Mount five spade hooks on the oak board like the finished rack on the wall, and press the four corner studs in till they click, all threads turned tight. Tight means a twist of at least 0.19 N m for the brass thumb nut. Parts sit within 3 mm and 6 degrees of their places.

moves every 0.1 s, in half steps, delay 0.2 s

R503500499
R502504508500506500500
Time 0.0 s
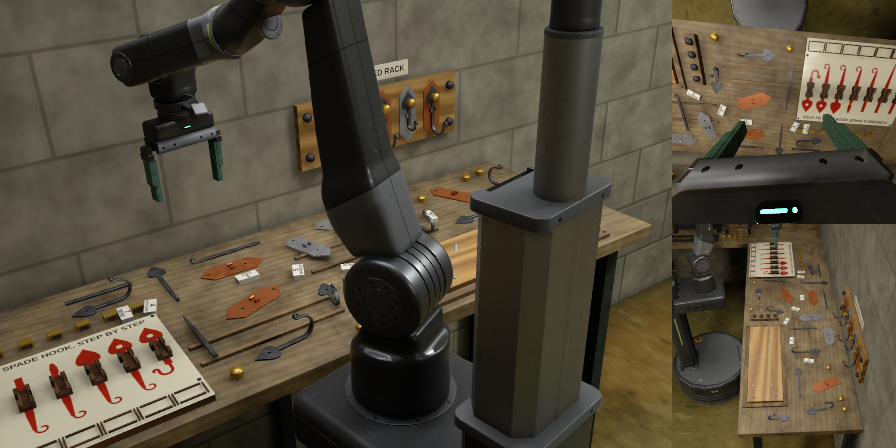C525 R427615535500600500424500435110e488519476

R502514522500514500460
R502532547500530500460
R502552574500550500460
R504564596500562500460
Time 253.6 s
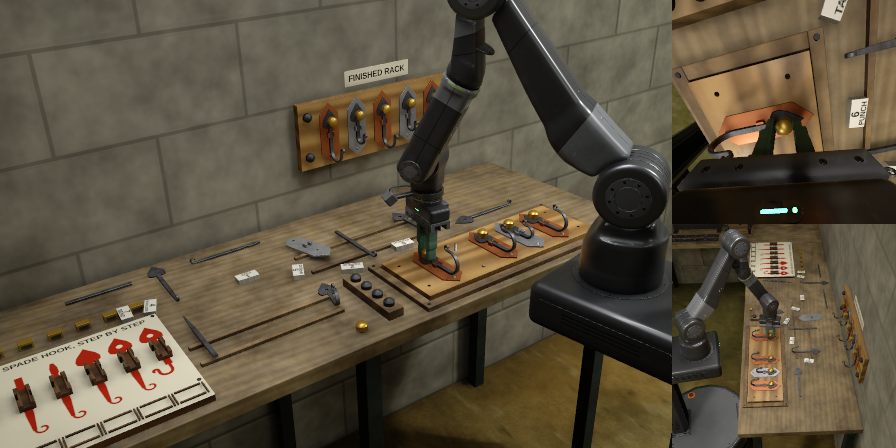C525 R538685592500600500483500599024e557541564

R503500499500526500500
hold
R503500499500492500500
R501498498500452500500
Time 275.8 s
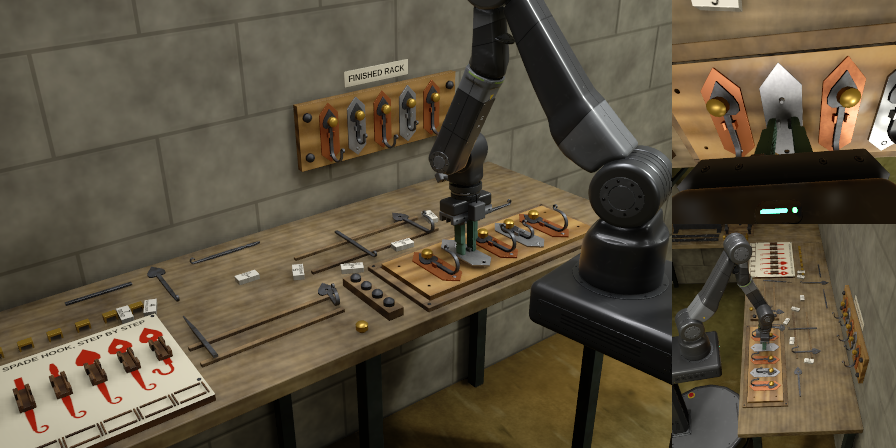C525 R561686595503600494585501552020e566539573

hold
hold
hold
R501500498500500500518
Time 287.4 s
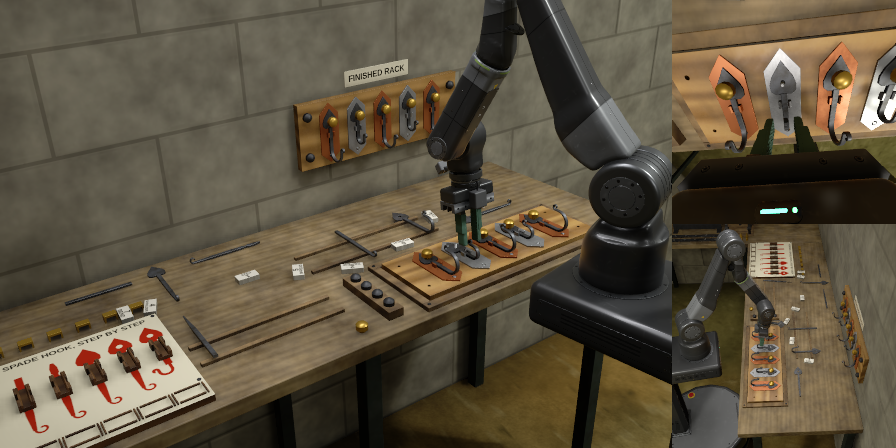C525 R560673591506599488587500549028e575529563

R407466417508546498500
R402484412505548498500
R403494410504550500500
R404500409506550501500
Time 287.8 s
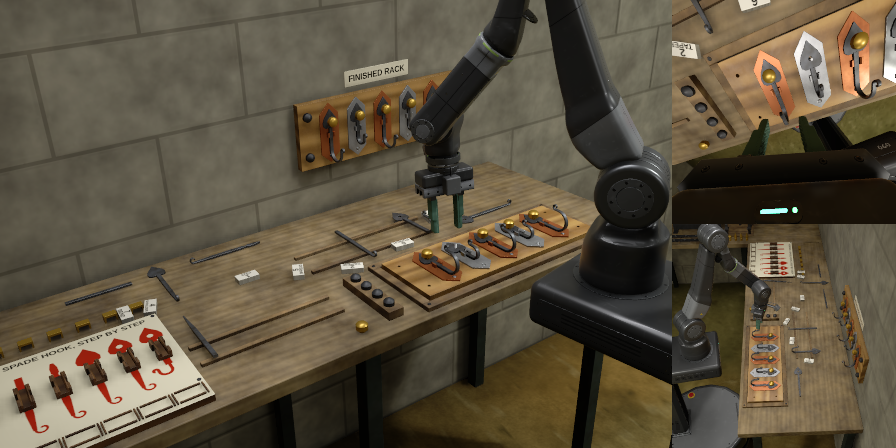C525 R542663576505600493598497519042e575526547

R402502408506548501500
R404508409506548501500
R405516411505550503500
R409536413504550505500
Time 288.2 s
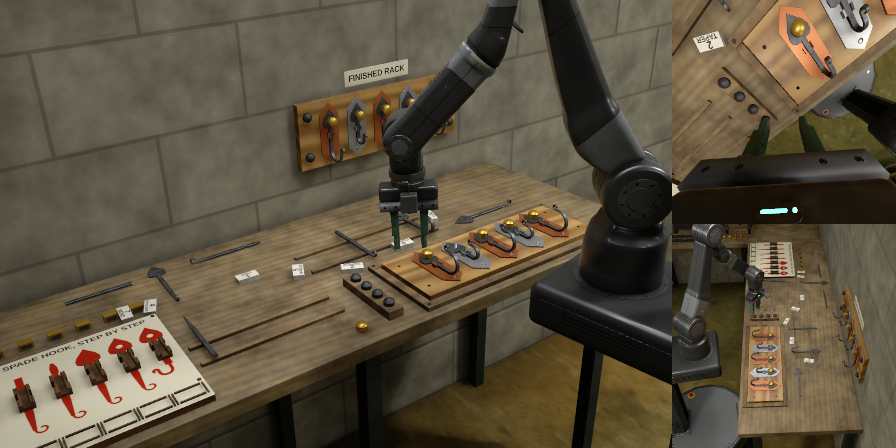C525 R521662556503600496598496483042e567529535

R417554422503546504500
R440570447504536502500
R468574471502526501500
R488558489501514503500
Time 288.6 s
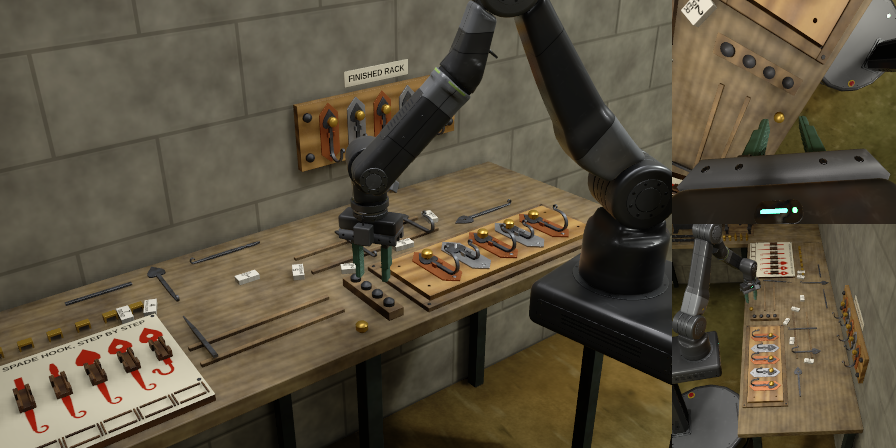C525 R502671538501600500587499450042e552538526

R496536498
R502516501499500502500
hold
hold
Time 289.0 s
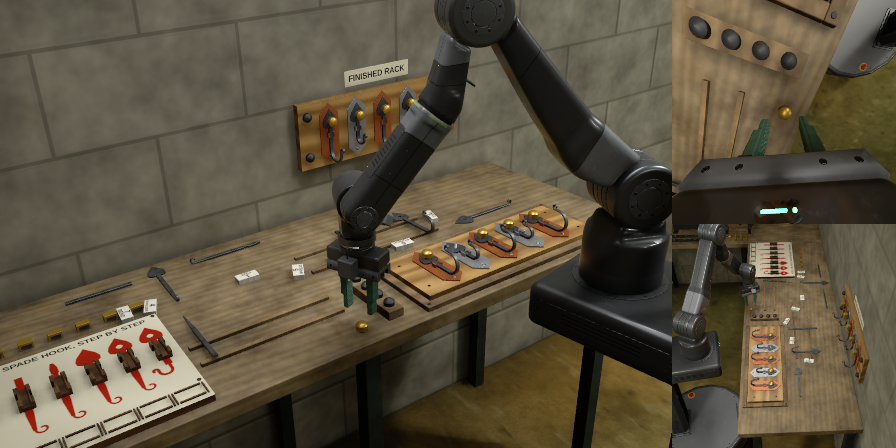C525 R499682535500600501582500443042e546544524

hold
R503500499
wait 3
R504506502
R504516502
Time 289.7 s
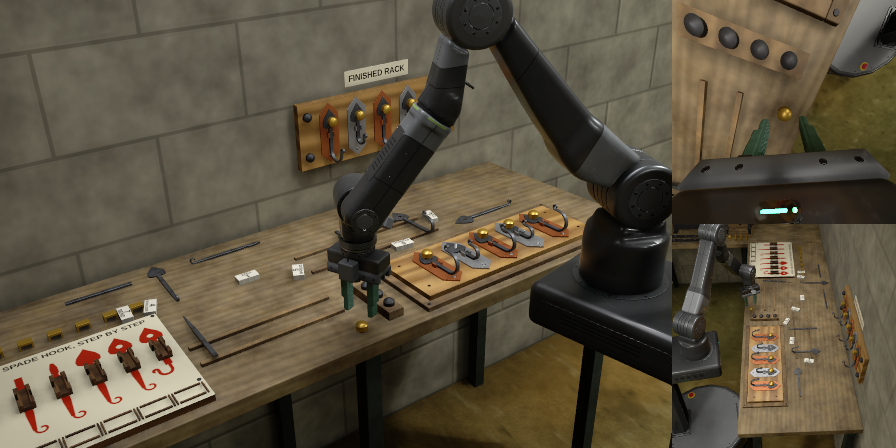C525 R499682535500600500582500443042e546544524

R502528501
R503534499
R504532500
R503524499
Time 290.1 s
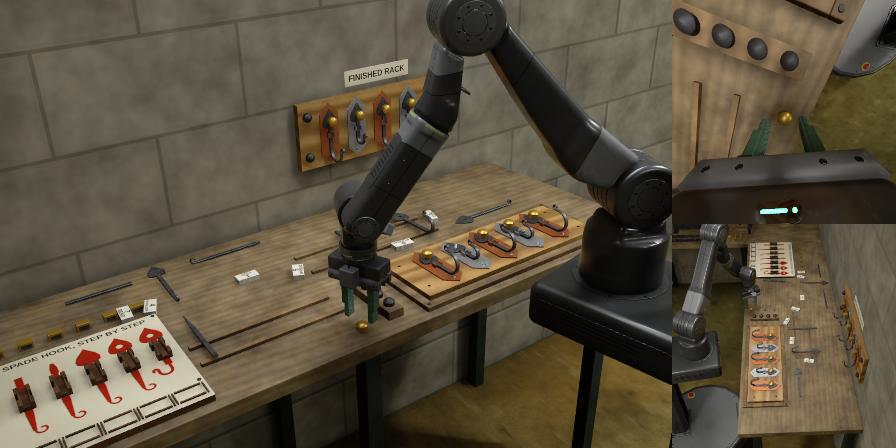C525 R499688536500600500582500443042e542548524

R502514501
R502508501
hold
hold
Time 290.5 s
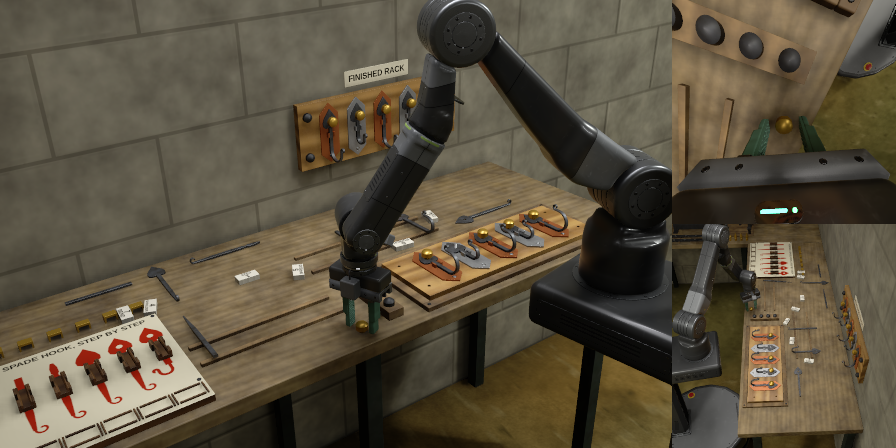C525 R499692536500600500582500443042e540551523

R503498499500500500475
hold
hold
R500500500
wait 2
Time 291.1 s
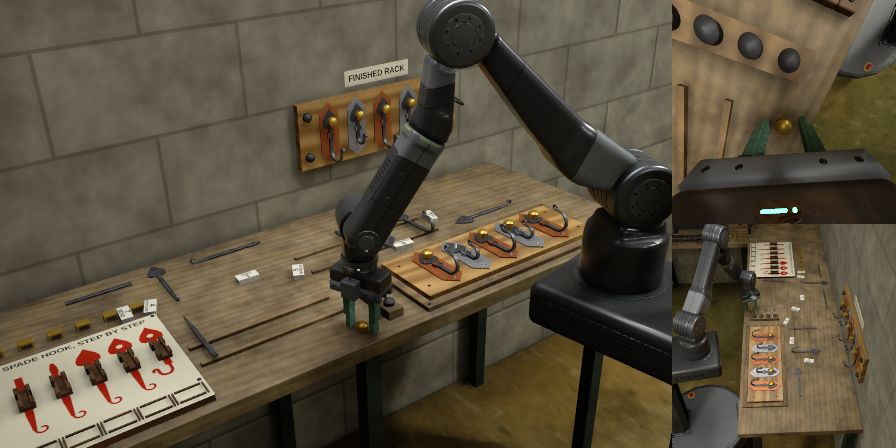C525 R500692535500600500582500443024e540551523

hold
R502500501500500500492
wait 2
R502484501
R504466502
R510436508499494502500
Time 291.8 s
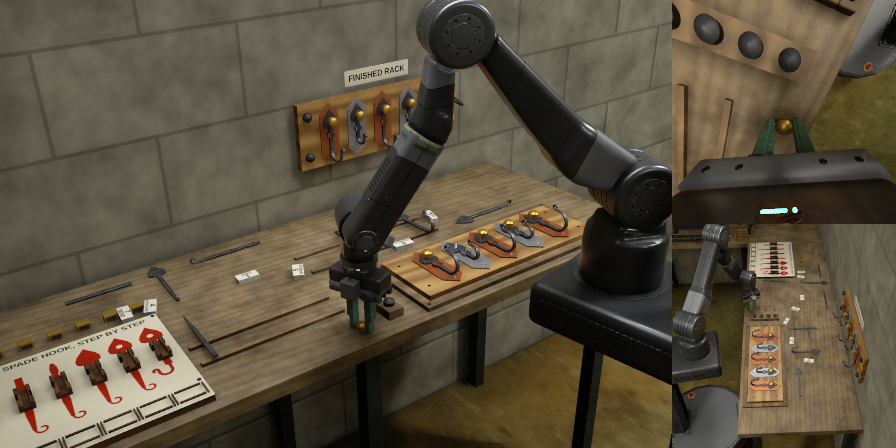C525 R499691536500600500582500443024e540550523

R517414519500486500500
R537408541500470500500
R557416563500456500500
R573438583500452500500
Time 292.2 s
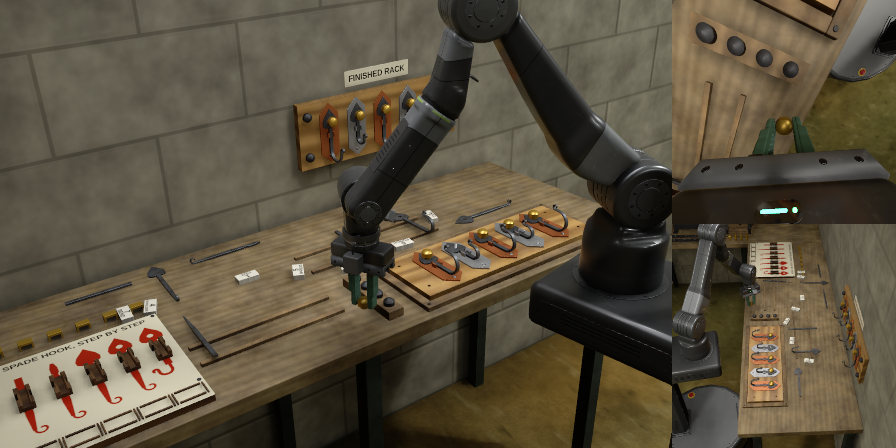C525 R503675540500600500588500453024e552538527

R580462594501452498500
R583484598501450498500
R585494599502450501500
R588498601502450501500
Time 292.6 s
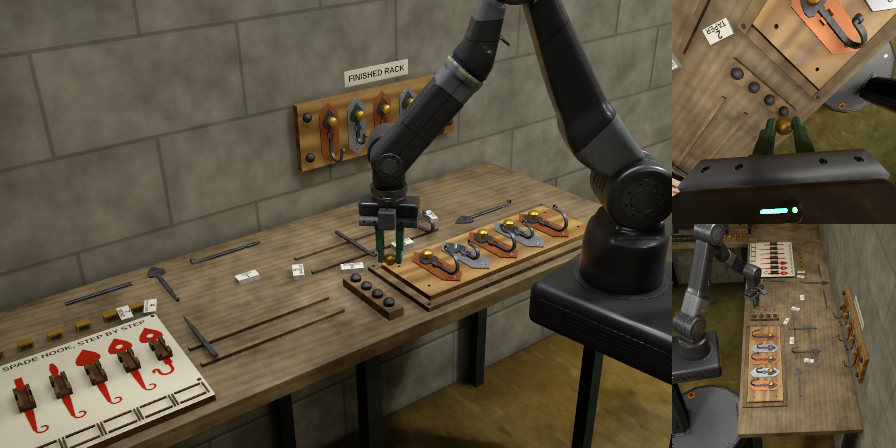C525 R519666559500600499599500488024e566530538

R588500601503450499500
R586504600503450499500
R586508600501450498500
R585518599501450498500
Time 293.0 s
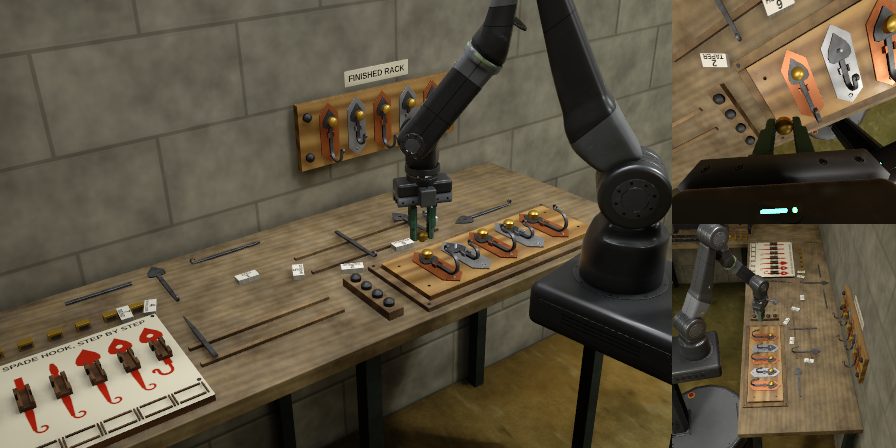C525 R538666581499600500597501525024e573527550

R579532594503452499500
R561548572502462501500
R541556545500476500500
R520548522501488498500
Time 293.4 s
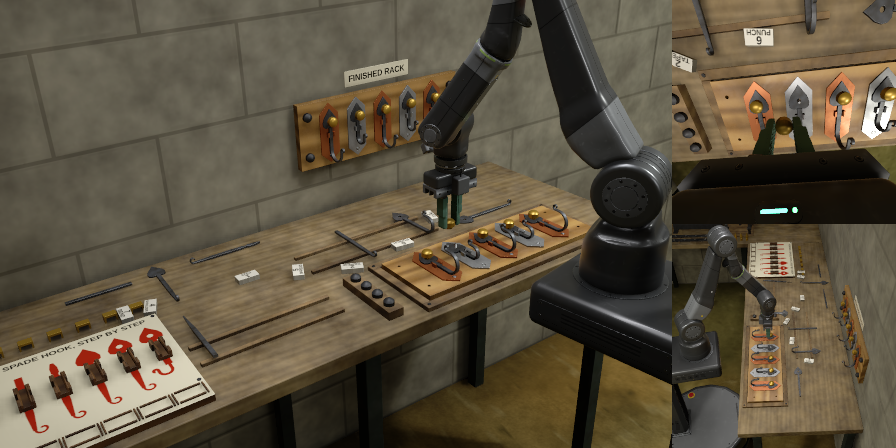C525 R554672600499600500583501556024e575530565

R506532506
R501516498
hold
hold
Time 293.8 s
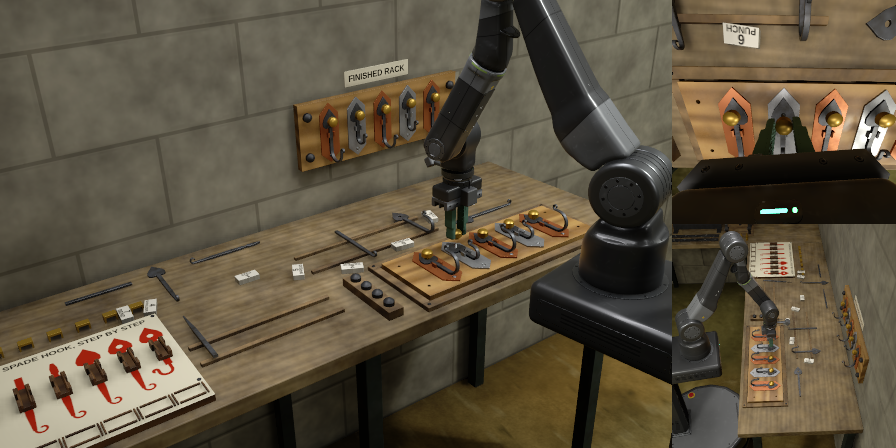C525 R556680603500600500580500560024e570535571

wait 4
R500500500
R500502500
R500506500
R500508500
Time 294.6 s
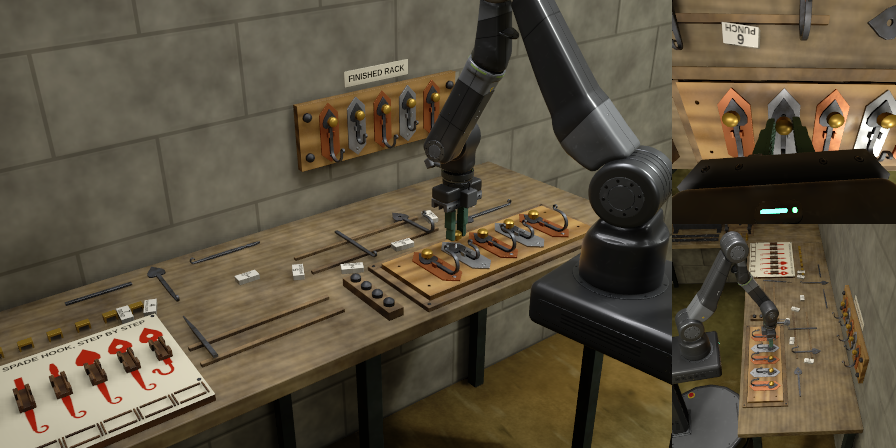C525 R556680603500600500580500560024e570536572

R501510498
R501510498
R501508498
R501508498
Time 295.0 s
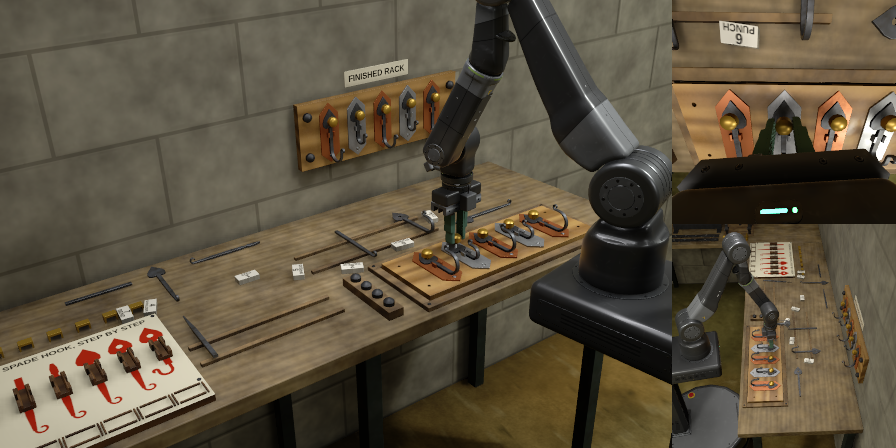C525 R556683603500600500580500560024e568537573

R501506498
hold
hold
R503500499500548500500
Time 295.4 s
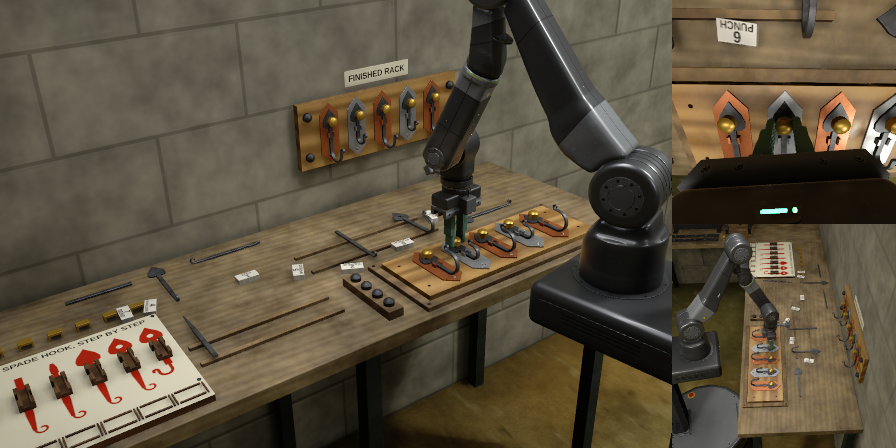C525 R556684603500600500580500560024e567538574

R503500499500598500500
R503500499500618500500
R503500499500620500500
R503500499499620502500
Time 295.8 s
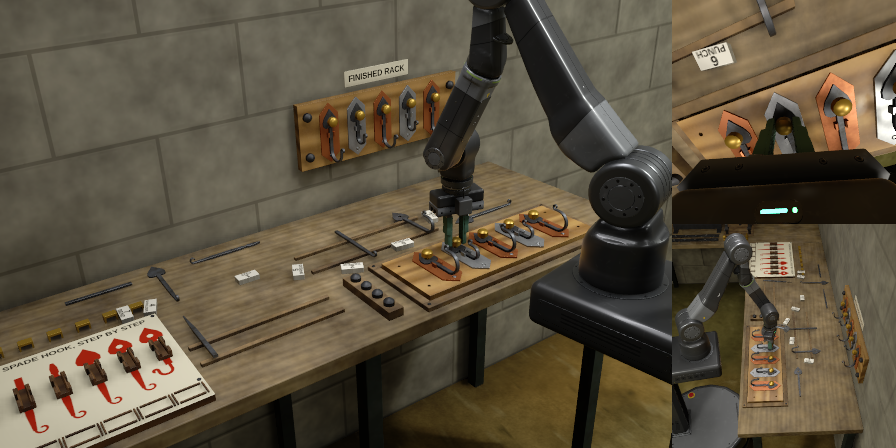C525 R556684603500600500600500507024e567538574

R503500499499620502500
R501500498500620500500
R501500498500618500500
R501500498500618500500
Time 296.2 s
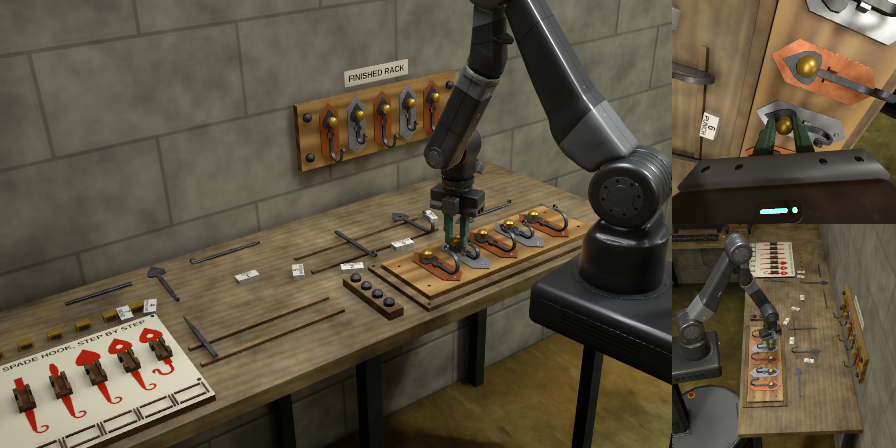C525 R556684603499600500567500426024e567538574

R501500498500620500500
R501500498499620502500
R501500498499620502500
R500500500499620502500
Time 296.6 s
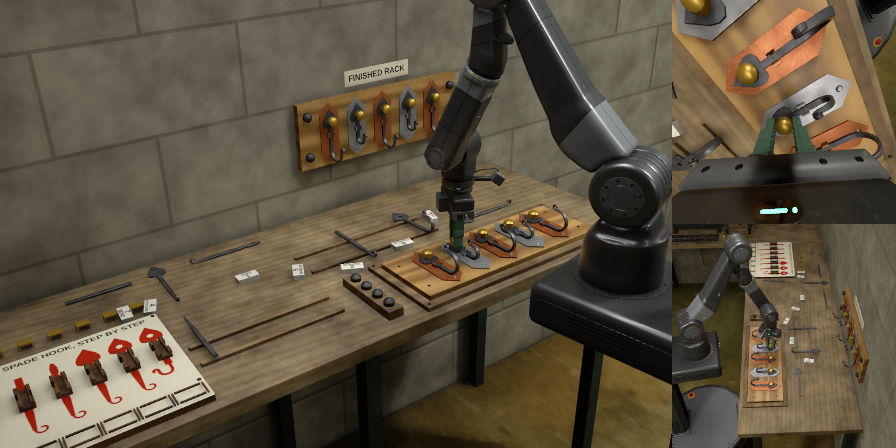C525 R556684603499600500485500401024e567538574

R500500500499618502500
R500500500499618502500
R500500500499620502500
R500500500499620502500
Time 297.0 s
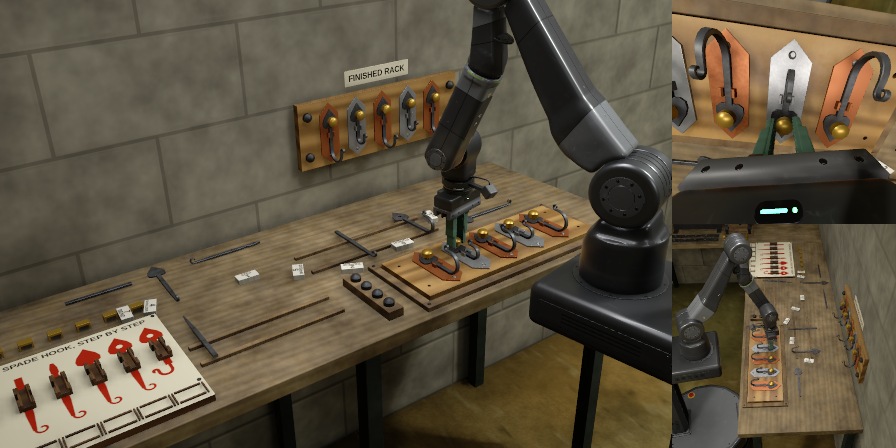C525 R556684603499600501414500449024e567538573

R500500500499620502500
R500500500499620502500
R500500500499620502500
R500500500499620502500
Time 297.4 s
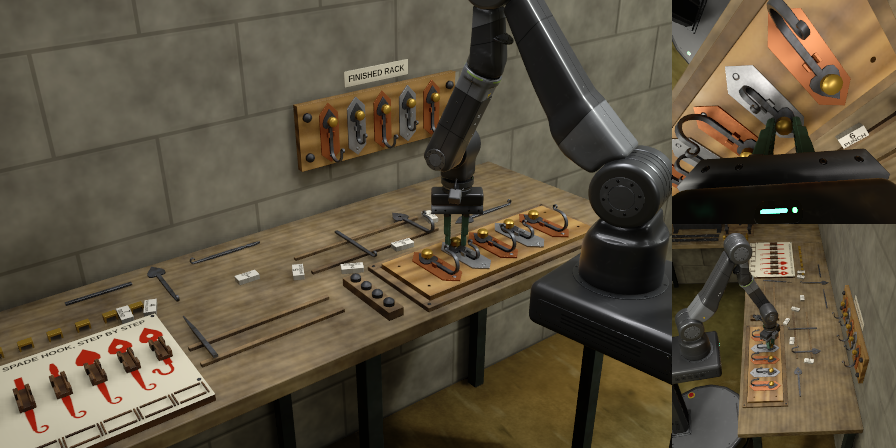C525 R556684603500600500407499535024e567538573

R502500501500618500500
R502500501500618500500
R502500501500620500500
R502500501500620500500
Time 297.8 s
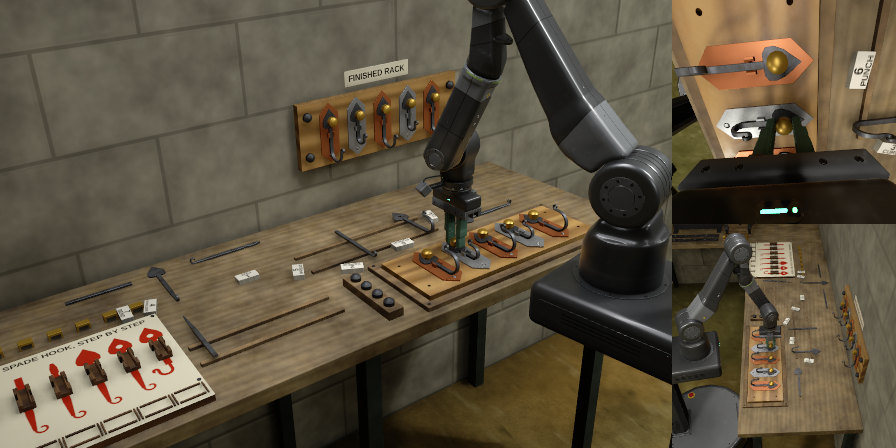C525 R556684603500600500469500595024e567538573

R502502501499610502510
R502502501499570502509
R502502501500526500500
hold
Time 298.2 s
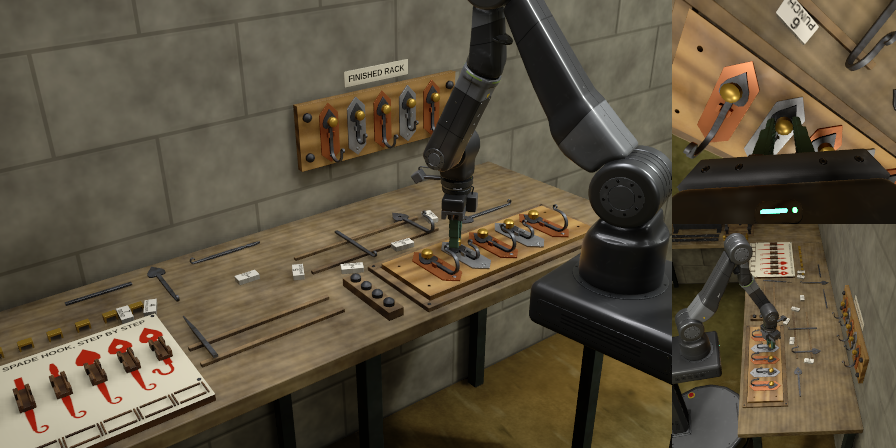C525 R556684603499600500541500591024e567539574

hold
hold
R501498498500492500500
R502498496500450500500
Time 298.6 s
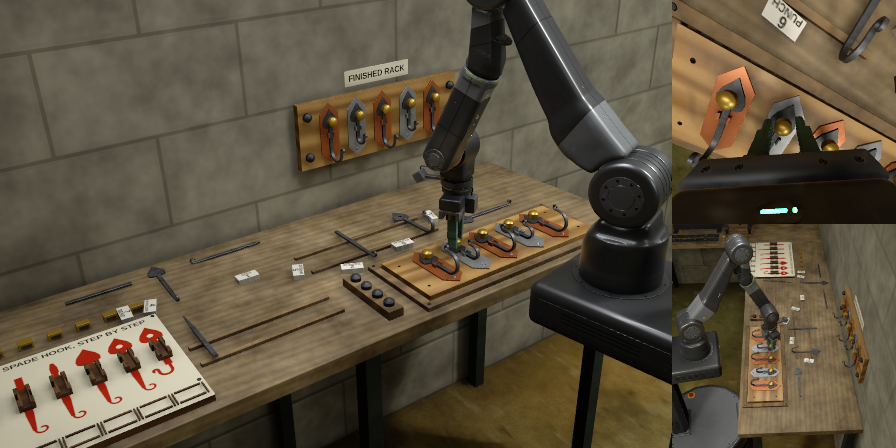C525 R556685603500600500543500590033e566539574

R502498496500404500500
R503498499502384501500
R503498499502382501500
R503498499500380500500
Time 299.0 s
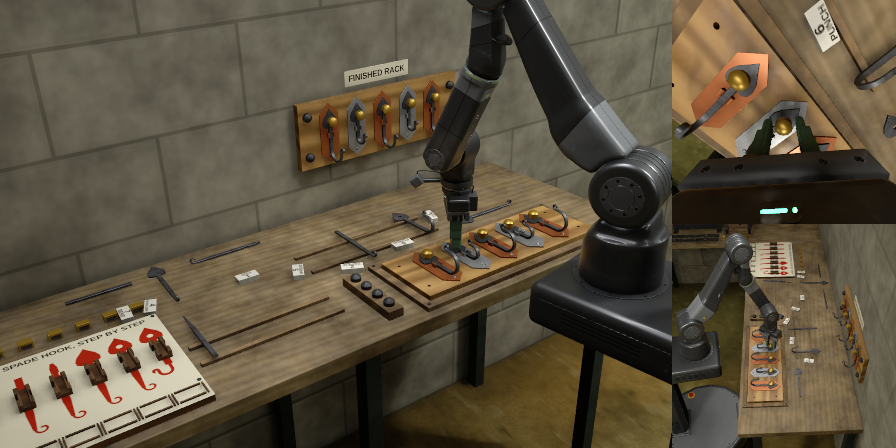C525 R556685603499600500486500599033e567539574

R501498498500380500500
R501500498500380500500
R501500498500380500500
R501498498502380501500
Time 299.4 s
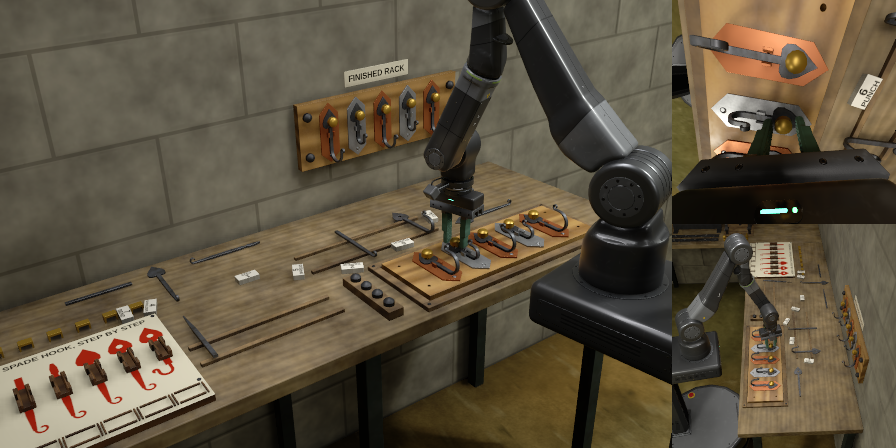C525 R556685603499600500414499551033e567539574

R503498499503380499500
R503498499501380498500
R501500498500380500500
R500500500500380500500
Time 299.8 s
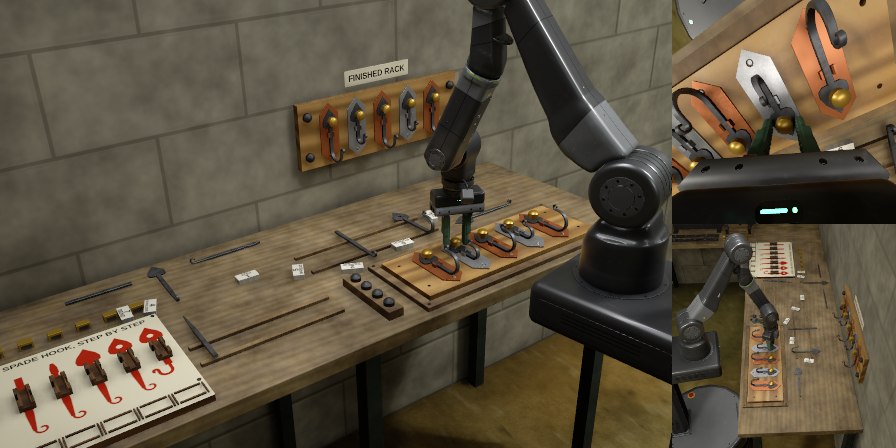C525 R556684603500600500407500464033e567539574

R503498499500380500500
R501498498502380501500
R501498498502380501500
R501500498503380499500
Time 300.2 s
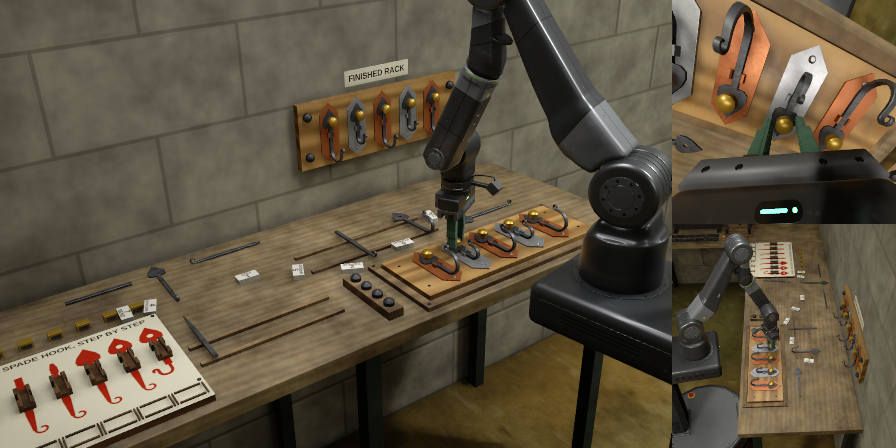C525 R556685603499600500470500405033e567539574

R502500501501382498500
R503498499500382500500
R501498498500380500500
R501498498502380501500
